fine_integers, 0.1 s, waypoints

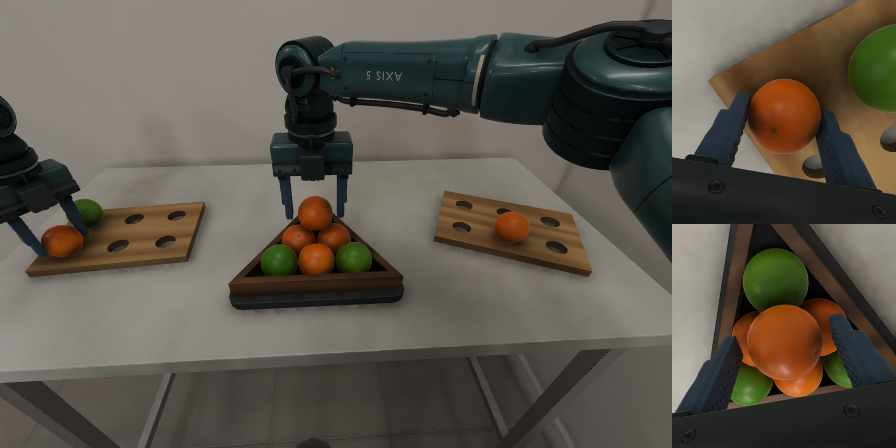R 530 3 95, 0 0 -100, 0 -100 0, 71. L 548 435 41, 1 0 -100, 82 -57 0, 53. Base. Head -4 38. Camera 116 -5 384, 79 -5 -61, -6 -100 0
53003,252,9485,-31403,29,72,7056,54824,43456,4123,27845,14519,112,5259,0,0,0,-624,6580

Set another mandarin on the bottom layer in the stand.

53047,-652,12885,-31427,-6,-28,7055,54705,43164,7323,27769,14501,16,4708,2,11,6,-595,6573
